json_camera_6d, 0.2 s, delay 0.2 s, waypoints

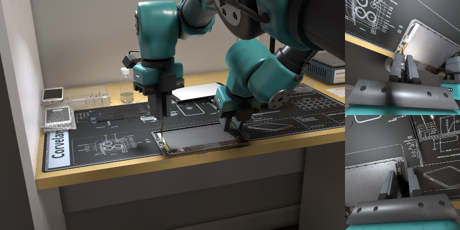R 141 16 962, -9 66 75, 96 -13 24, 24. L -27 -9 871, 3 93 37, 85 -22 47, 10. Camera 393, -4 -93 -37
{"right": {"position": [0.141, 0.016, 0.962], "rotation": [-0.252, -0.744, 0.619, 0.963, -0.130, 0.235], "gripper": 0.024}, "left": {"position": [-0.027, -0.009, 0.871], "rotation": [-0.519, -0.296, 0.802, 0.854, -0.217, 0.473], "gripper": 0.010}}

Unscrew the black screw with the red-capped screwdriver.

{"right": {"position": [0.141, 0.016, 0.962], "rotation": [-0.257, -0.742, 0.619, 0.963, -0.142, 0.229], "gripper": 0.000}, "left": {"position": [-0.025, -0.010, 0.872], "rotation": [-0.092, -0.361, 0.928, 0.995, -0.066, 0.073], "gripper": 0.000}}
